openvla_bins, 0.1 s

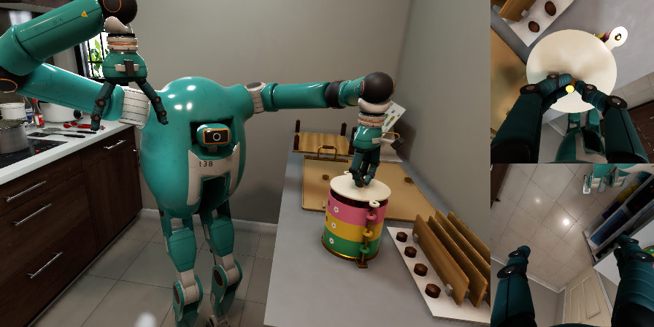R -260 -97 683, -3 93 36, 83 -18 53, 126, tips 0 -75 146, 12 74 147, -12 74 147. L 303 42 787, 0 92 40, -75 27 -61, 5, tips 0 12 145, 12 -8 146, -12 -13 147. Base. Camera 519, 3 -93 -36

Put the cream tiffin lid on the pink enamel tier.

128 128 128 128 128 128 255 128 128 128 128 128 128 128 128 128 128 130 129 128 128 128 0 128 128 128 128 128 128 128 128 128 128 128 128
